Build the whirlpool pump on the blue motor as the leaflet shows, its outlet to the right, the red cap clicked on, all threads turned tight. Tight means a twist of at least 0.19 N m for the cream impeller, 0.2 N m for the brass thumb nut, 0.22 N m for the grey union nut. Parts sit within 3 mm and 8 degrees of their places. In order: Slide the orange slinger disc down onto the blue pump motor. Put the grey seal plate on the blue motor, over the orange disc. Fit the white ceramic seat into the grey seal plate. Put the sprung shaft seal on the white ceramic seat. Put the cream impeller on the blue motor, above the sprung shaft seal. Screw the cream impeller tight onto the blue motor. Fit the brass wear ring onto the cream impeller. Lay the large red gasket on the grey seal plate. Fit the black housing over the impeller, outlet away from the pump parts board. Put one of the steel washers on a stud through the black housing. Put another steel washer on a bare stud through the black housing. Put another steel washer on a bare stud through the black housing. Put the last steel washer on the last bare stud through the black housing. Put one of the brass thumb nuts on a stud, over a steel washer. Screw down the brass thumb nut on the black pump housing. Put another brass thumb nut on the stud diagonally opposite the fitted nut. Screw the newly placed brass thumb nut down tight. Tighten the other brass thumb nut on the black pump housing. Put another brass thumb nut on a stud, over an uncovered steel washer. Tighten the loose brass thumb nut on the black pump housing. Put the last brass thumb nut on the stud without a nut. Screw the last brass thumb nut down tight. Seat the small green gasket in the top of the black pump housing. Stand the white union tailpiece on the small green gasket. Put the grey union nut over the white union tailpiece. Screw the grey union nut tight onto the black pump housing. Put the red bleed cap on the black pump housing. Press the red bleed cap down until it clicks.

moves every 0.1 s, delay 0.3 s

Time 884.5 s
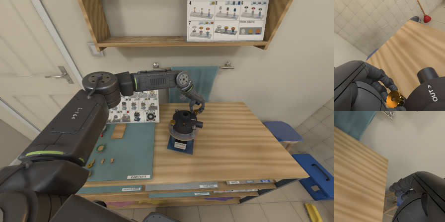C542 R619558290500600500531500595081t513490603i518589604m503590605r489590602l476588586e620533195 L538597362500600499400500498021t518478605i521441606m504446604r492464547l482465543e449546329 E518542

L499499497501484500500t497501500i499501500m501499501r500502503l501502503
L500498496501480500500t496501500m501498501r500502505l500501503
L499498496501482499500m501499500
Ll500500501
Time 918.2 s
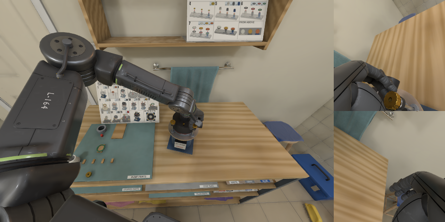C542 R619558290500600500531500595081t513490603i518589604m503590605r489590602l476588586e620533195 L531597336498600498428497430025t513479604i520442605m506441605r492466555l482468550e444522323 E518542

L499498499503449501500
hold
hold
hold
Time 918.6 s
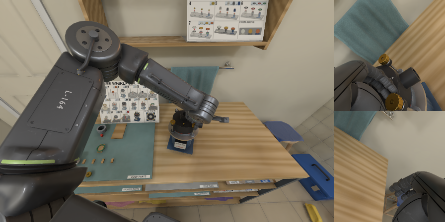C542 R619558290500600500531500595081t513490603i518589604m503590605r489590602l476588586e620533195 L531596337500600498499498400025t513479604i520442605m506442605r492466555l482468550e461517320 E518542

L498499499500499500500
hold
Lt500496500i500504500m500504500
Lt500495500i500505500m500505500
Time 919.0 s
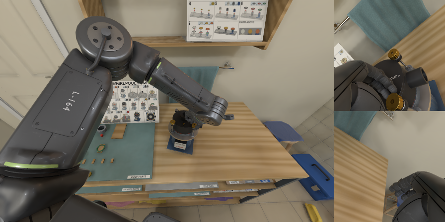C542 R619558290500600500531500595081t513490603i518589604m503590605r489590602l476588586e620533195 L531596337499600500516500401025t513479604i520442605m506442605r492466555l482468550e468516318 E518542

hold
Lt501490497i499504498m500503498
Lt503476491i498510496m499509495r500500498l500500498
Lt504468484i497515494m499514493
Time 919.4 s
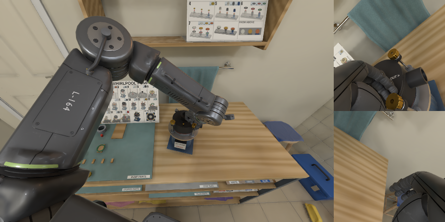C542 R619558290500600500531500595081t513490603i518589604m503590605r489590602l476588586e620533195 L531596337500600500516500401020t513477605i520445606m506445605r492466555l482468550e468516318 E518542

L499499500500503500500t504467483i498516494m499514493r500500497l501500498
L498499501500514500500t505467482i498518493m499515493l501500498e491497500
L498499501500527500500t505467483r500500498
L499499501500543500500t505469484i497517494m500513494r500500498l500500498
L499499501500556500500t504471486i496515495m501511495r500500498l500500498e454502508
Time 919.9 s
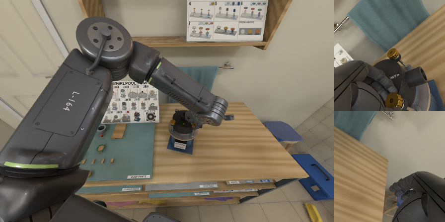C542 R619558290500600500531500595081t513490603i518589604m503590605r489590602l476588586e620533195 L531596337499600500514500401016t512474604i520445605m505446604r492466553l483468548e468516318 E518542

L498499500500563499500t503474488i496512496m501509496r500500498
L498499500500567499500t502477491i497510497m500508497r500500498l500499498e449508507
L498499499500568499500t502479492m500506498e452514507
L499499499500568499500t501481493i499510497r499499498e458522509
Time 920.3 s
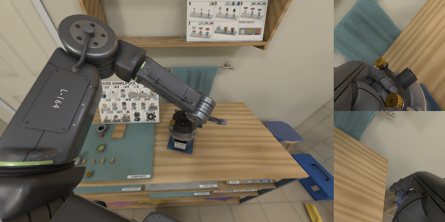C542 R619558290500600500531500595081t513490603i518589604m503590605r489590602l476588586e620533196 L531596337499600499471499404016t513475604i520446605m505447604r492467550l483468546e460515320 E518542

L499499499500566499500m501506498l500499499e462538514
L499499500500565498500e468555518
L499499500500565498500t502479492i498512496m500509497r500499499
L499499500500566498500t502478491i498513496m500509496l500499499
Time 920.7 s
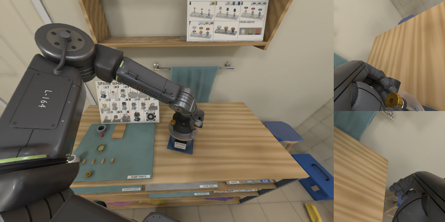C542 R619558290500600500531500595081t513490603i518589604m503590605r489590602l476588586e621533195 L531596337498600499416498446016t513474604i520445605m504446604r492466548l482467544e446518321 E518542

L499499499499568498500r500499499
L499499499498569498500r500499499
L499499499498569498500t501477491e540538509
L499499498498566498500e548519505
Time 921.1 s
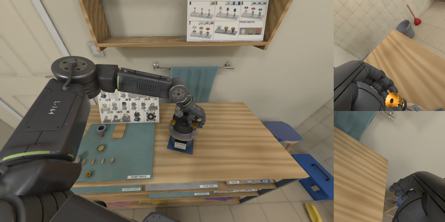C542 R619558290500600500531500595081t513490603i518589604m503590605r489590602l476588586e621533195 L531596337497600501401497511016t513474604i521445605m505447604r492465547l482465543e438535327 E518542

L499499498498549498500e541504502
hold
L499499498499513499500
hold
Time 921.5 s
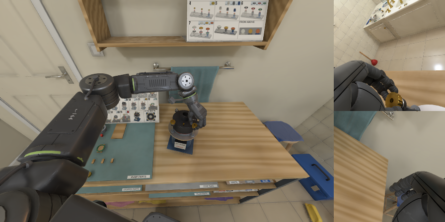C542 R619558290500600500531500595081t513490603i518589604m503590605r489590602l476588586e620533195 L531596337499600501431498573016t513474604i521445605m505446604r492464547l482465542e447547330 E518542

hold
hold
Lt502483494i498509497m500506498
Lt501494498i499503499m500502499
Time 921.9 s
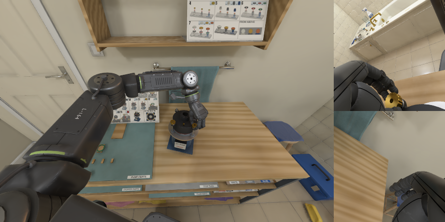C542 R619558290500600500531500595081t513490603i518589604m503590605r489590602l476588586e620533195 L531596337500600500445500584016t512474604i521445605m505446604r492464547l482465542e453547329 E518542

Lt500501500i500499500m500499500
Lt500501500i500499500
Lt500501500i500498500m500498500
L498499499t500501500i500498500m500497500
L498499499500498500500
L498499499500487500500m500499500
L499499499500472500500m500501500
L499500500501453500500e464486497
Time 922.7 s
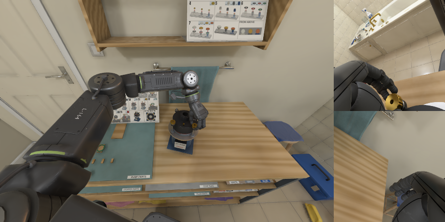C542 R619558290500600500531500595081t513490603i518589604m503590605r489590602l476588586e620533195 L531596337500600500445500584022t512478604i521443605m505444604r492464547l482465542e453547330 E518542

L498499500501439500500
L498499499500430499500e464458489
L499498498500428498500
L500498498500433497500
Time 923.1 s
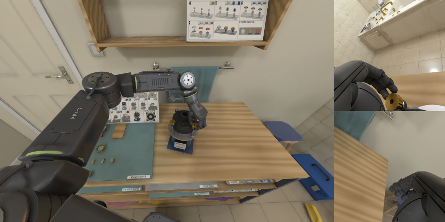C542 R619558290500600500531500595081t513490603i518589604m503590605r489590602l476588586e620533195 L531596337499600501428499569023t512478604i521442605m505443604r492464547l482465542e448546329 E518542

L499497498500440497500t500501500r500500501l500500501
L498498498500445498500m500499500l500501503e524439476
L497499498500441499500e523465486
L498499499500434499500i499500500r500500501l500501503
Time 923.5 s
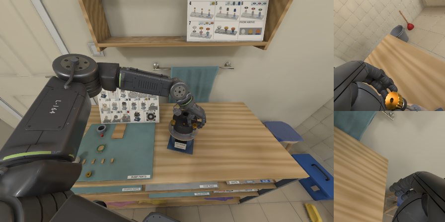C542 R619558290500600500531500595081t513490603i518589604m503590605r489590602l476588586e621533195 L532597337498600501400497503023t512478604i521442605m505444604r492464547l482465542e440531326 E518542

L499498501502428498500r500500501l501501502
L501497502503424498500m500501500r500500501l500500501e548492495
L501497501503423499500r500500501l501500501e561488488
L500497500503425500500r500500502l500500501
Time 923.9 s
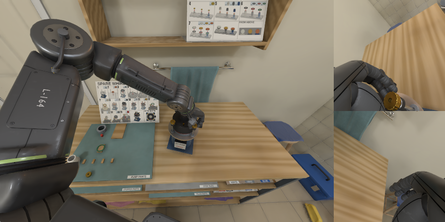C542 R619558290500600500531500595081t513490603i518589604m503590605r489590602l476588586e620533195 L531597337497600498417497444025t512479604i521442605m505442605r492464548l482466545e446517321 E518542

L500498499503443501500r500502503
L499498498502465501500r500502503l500500501
L498499499t501500500r500501504l500500501
Ll501501502
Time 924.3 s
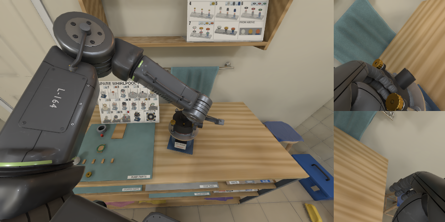C542 R619558290500600500531500595081t513490603i518589604m503590605r489590602l476588586e621533195 L532597337500600498482498402024t512479604i520442605m505443605r492465549l482466547e461514318 E518542

Lm500499501r500500502
Lr500500501l500500501
Ll500500501
hold
